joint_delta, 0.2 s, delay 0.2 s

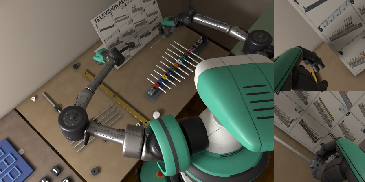R joints 98 27 -94 64 85 -45 8, 702 -84 868, 3 2 -100, 85 52 4, 13, tips 15 33 124, 24 61 125, 6 61 125, -10 40 62, -21 39 56. L joints 110 63 -104 109 52 -71 78, 587 286 906, 8 3 -100, -92 -39 -8, 27, tips 15 -26 124, 24 -68 126, 7 -68 126, -10 -40 66, -21 -39 59. Torso joints 194. Base. Camera -100 360 1835, 46 -16 -87, -33 -95 0

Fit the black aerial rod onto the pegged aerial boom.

R474580607514715367058488t502518494i499493497m499491496r500500496l500501497 L497486475431490328723500t500500500i500500500m500501500r500500500l500500500 B500500500
